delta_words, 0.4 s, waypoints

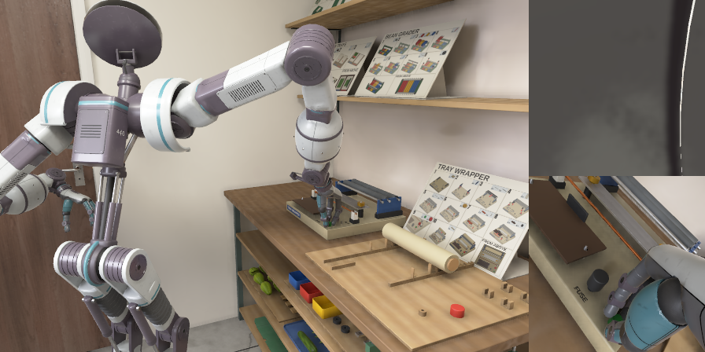R 231 511 1346, -1 100 0, 69 1 72, 6, tips 22 44 153, 34 68 155, 9 72 154. L -773 553 1471, 17 89 -43, -98 19 2, 93, tips 21 -1 153, 30 -115 154, 6 -115 154. Base. Camera 1397, -1 24 97, 100 2 0

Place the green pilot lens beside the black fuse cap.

R down 1 open 3t500499500i500502500m500501500 L right 0 open 1t500500500i500500500m500500500 B500500500
